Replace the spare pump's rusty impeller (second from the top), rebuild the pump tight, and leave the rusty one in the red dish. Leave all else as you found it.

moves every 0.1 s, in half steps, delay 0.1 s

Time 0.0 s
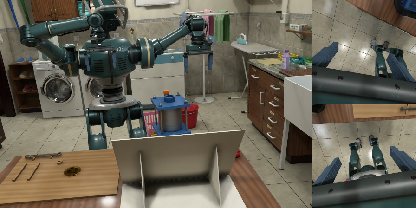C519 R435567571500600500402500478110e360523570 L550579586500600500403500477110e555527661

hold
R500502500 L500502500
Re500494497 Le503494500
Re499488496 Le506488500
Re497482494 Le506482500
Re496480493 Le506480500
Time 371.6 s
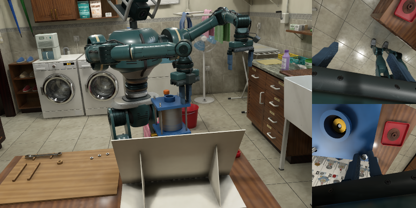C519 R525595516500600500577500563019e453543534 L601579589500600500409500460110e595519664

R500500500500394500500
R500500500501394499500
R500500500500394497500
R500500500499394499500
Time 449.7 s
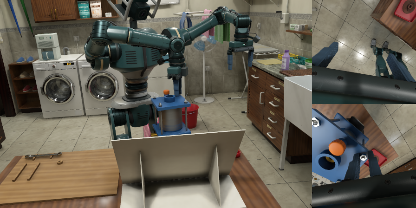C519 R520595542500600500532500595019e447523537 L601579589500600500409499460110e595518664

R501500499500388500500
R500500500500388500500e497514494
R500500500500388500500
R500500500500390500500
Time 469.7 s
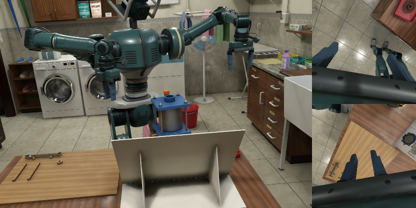C519 R445593531501600500572500431030e375526547 L601579589499600500409499460110e595518664

R400546483501518501500
R398546484501518501500
R398546484500518503500
R398546484500520503500
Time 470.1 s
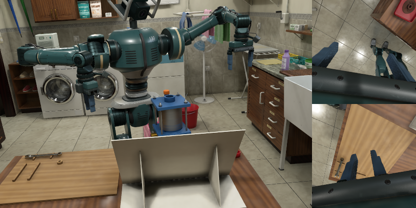C519 R423603528501600501562500421030e358543560 L601579589499600500409499460110e595518664

R401546484499520501500
R398546484499518501500
R398544484501518501500
R398546484501518501500
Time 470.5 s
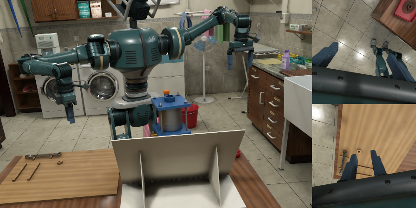C519 R401613525501600501550500413030e349556576 L601579589499600500409499460110e595518664

R404544484499518501500
R403544485499518501500e492524544
R401544484499518501500e495520535
R403544483500518500500e498514521
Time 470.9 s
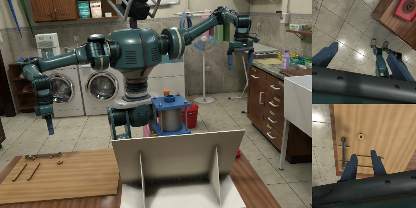C519 R380623522500600501538500407030e346562587 L601579589499600500409499460110e595518664

R404544484500518500500e498508516
R413542487500516500500e498502510
R432532490499512501500e500502503
R456520492499508501500
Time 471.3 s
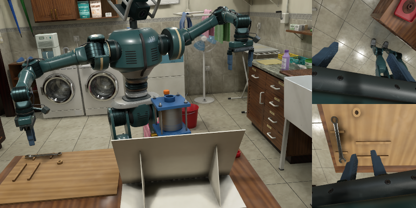C519 R360632519501600501526501403030e346564591 L601579589499600500409499460110e595518664

R477508494499506501500
hold
hold
hold
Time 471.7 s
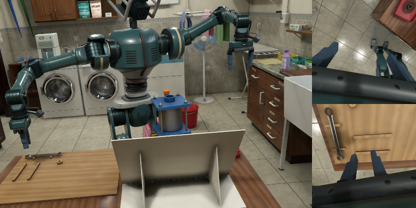C519 R356634518500600500522500403030e346564591 L601579589500600500409499460110e595518664

R500500500
hold
B501504495
B504512486
B507520477
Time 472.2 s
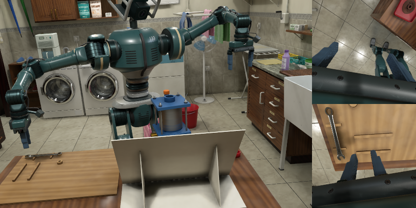C519 R355634520500600500521500402030e346564592 L601579588500600500408500461110e596518663

B509526470
B511529466
B511530464
B511529465
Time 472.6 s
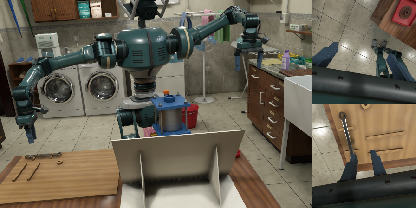C519 R357634531500600500512500401030e353564603 L609579576500600500405500469110e608518653

B509526470
B507520477
B504513485
hold
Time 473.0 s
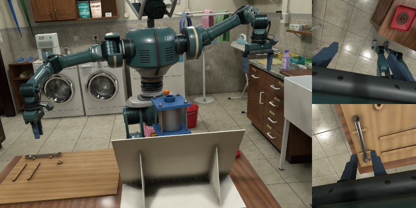C519 R360634542500600500504500400030e363564614 L614579565499600500403499477110e621518641

hold
B500500500
R499506499500500497500
R499510499499500493500
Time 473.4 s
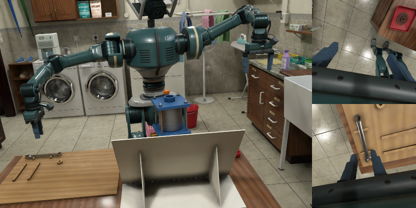C519 R359634543500600500503500400030e364564616 L614579565500600500402500478110e622518639

R497514497500500492500
R494520500502498490500
R494522497500498489500e497484483
R493526496499500490500e496476476
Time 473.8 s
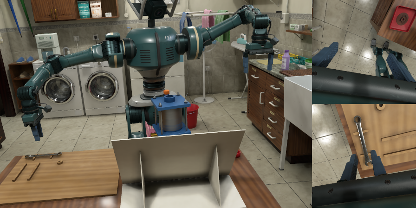C519 R359638542507600500504500400030e364564614 L614579565500600500402500478110e623518639

R492528494500500492500e498476472
R492532497500498492500e499480473
R492532497500498492500e501480469
R493528498500498492500e501482466
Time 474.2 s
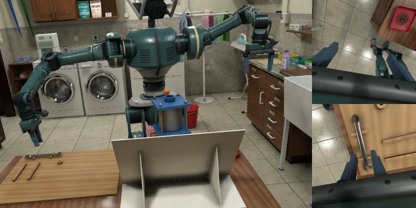C519 R357644542514599501505500400030e363559608 L614579565499600500402499478110e623518639

R497526497500500492500
R499524499500500492500
R499518499
R500516500
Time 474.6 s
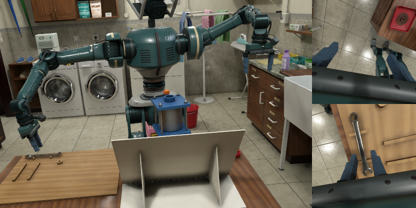C519 R356650541520598501505500400030e364556602 L614579565499600500402499478110e623518639

R500512500
R501508499
hold
R500502500
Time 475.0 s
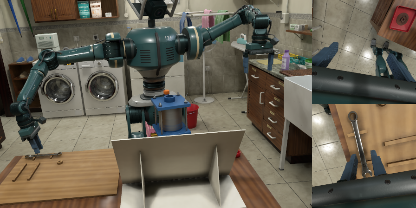C519 R356652541520598501505500400030e364555599 L614579565500600500402499478110e623518639

hold
hold
R517508506499500499497e496494501
R531516512
R531526512501502499500
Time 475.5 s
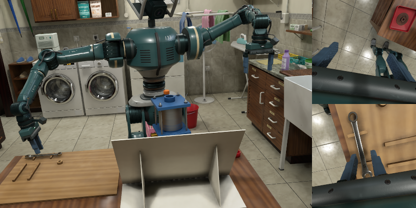C519 R357653541520598501505500400028e364555599 L614579565500600500402500478110e623518639

R524530508
R511528503
R504522501
R500512500
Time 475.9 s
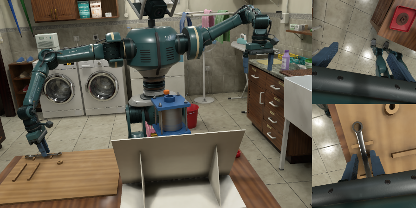C519 R362658543521598501504500400027e365554596 L614579565500600500402500478110e623518639

R500504500
hold
R500500500
R500500500499500501473
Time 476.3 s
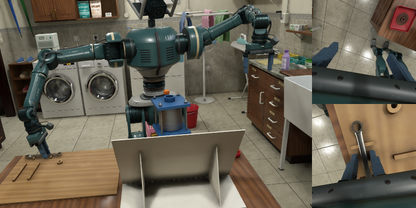C519 R362660543521598501504500400027e365554595 L614579565500600500402499478110e623518639

hold
R500500500500500500500
hold
hold
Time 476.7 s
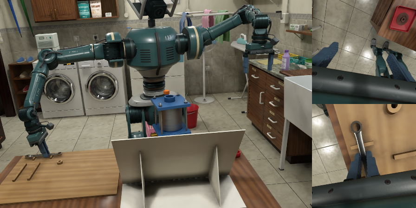C519 R362660543520598501504500400013e365554595 L614579565499600500402499478110e623518639

hold
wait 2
R503476500500484500500
R508452500500464500500
R531436495500444500500
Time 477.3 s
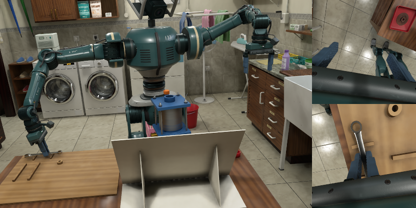C519 R363657543520598502513500401012e365554597 L614579565500600500402500478110e623518639

R555430491500432500500
R571432487500428500500
R578436486501426501500
R581436486500426500500
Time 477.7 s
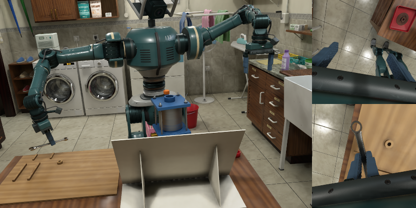C519 R375643541517598512559500419012e364554601 L614579565500600500402500478110e623518639

R579436485500426500500
R581436483500426500500
R578438483500428500500
R578438483500428500500
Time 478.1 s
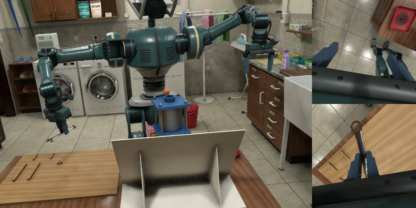C519 R393629537507598519593500463012e365553596 L614579565500600500402500478110e623518639

R580436482500426500500
R580436482500426500500
R578438483501430501500
R580438482500428500500
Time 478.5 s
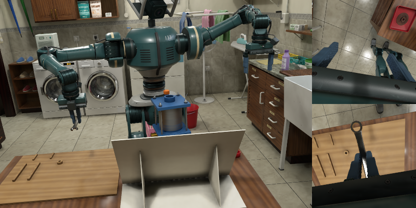C519 R410615533496598520598500518012e369550585 L614579565500600500402500478110e623518639

R578438480501428499500
R580436479501426499500e544462436
R580438479500428500500e548460437
R580438479500428500500
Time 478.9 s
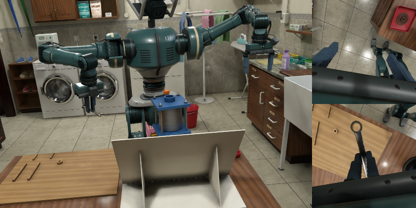C519 R427601528486598515574500567012e377544571 L614579565500600500402500478110e623518639

R582440479500426500500
R585444476500426500500
R588452476500426500500
R595462475500424500500e574468450
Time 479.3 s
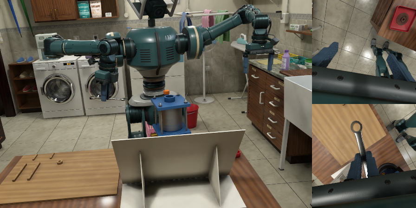C519 R445588523480598506527500596012e389536558 L614579565500600500402500478110e623518639

R598474472500424500500e574472456
R601486472500424500500
R602496474500426497500
R604502475500426497500
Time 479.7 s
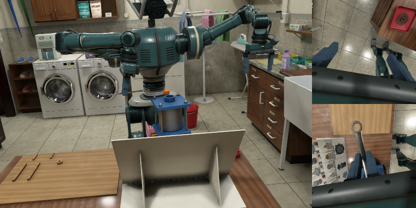C519 R467583517480598494470499595012e406531548 L614579565500600500402500478110e623518639

R605504474499426499500
R607506472500426500500
R607506472500428500500
R605504474499428499500
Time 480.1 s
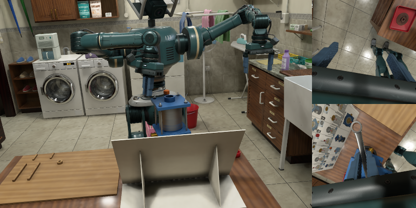C519 R490584511486598485424499565012e423531541 L614579565500600500402500478110e623518639

R604504475500426497500
R602504476500428497500
R594504479500436497500
R572504483501450499500
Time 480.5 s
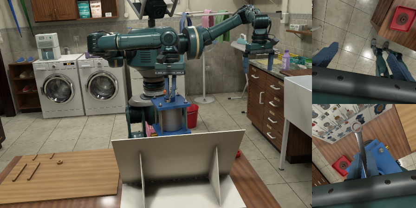C519 R513585506496598481401500517012e441533538 L614579565500600500402500478110e623518639

R547504488504466499500
R523500495
R507498499501496499500
R500500500500498500500
